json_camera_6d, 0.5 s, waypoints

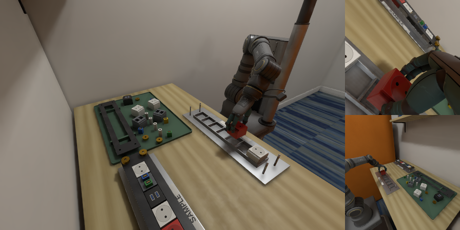R 239 45 587, 4 83 55, -87 30 -40, 46, tips 13 7 105, 18 66 105, 3 67 105. Base. Camera 453, -3 -83 -55
{"arm": {"position": [0.239, 0.045, 0.587], "rotation": [0.495, 0.464, -0.734, -0.868, 0.300, -0.396], "gripper": 0.046, "thumb": [0.013, 0.007, 0.105], "index": [0.018, 0.066, 0.105], "middle": [0.003, 0.067, 0.105]}, "base": [0.000, 0.000, 0.000]}

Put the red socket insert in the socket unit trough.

{"arm": {"position": [0.236, 0.067, 0.602], "rotation": [0.518, 0.403, -0.755, -0.849, 0.353, -0.394], "gripper": 0.031, "thumb": [0.014, 0.034, 0.100], "index": [0.018, 0.050, 0.102], "middle": [0.004, 0.058, 0.103]}, "base": [0.000, 0.000, 0.000]}
